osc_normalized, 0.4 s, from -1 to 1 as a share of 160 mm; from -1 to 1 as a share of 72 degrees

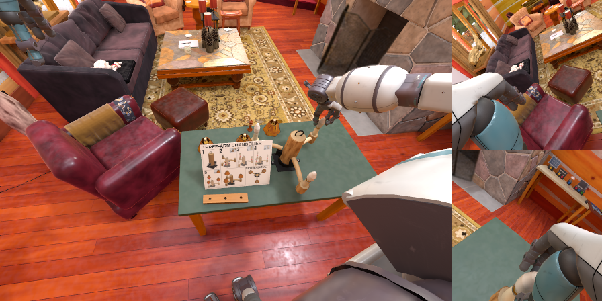R 529 -757 856, -3 1 -100, -20 -98 0, 36, tips 21 30 153, 34 86 155, 9 86 154. L 688 166 1335, 0 0 -100, -100 0 0, 119, tips 22 14 152, 30 -130 154, 6 -130 154. Base. Camera 128 -31 1512, 54 -25 -81, -42 -91 0

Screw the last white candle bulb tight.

[-0.013, 0.005, 0.001, 0.006, -0.017, 0.630, 0.40, 0.000, 0.000, 0.000, 0.000, 0.000, 0.000, 0.000, 0.000, 0.000, 0.000, 0.000, 0.000, 0.000, 0.000, 0.000, -1.00, 0.000, 0.000, 0.000, 0.000, 0.000, 0.000, 0.000, 0.000, 0.000, 0.000, 0.000, 0.000]
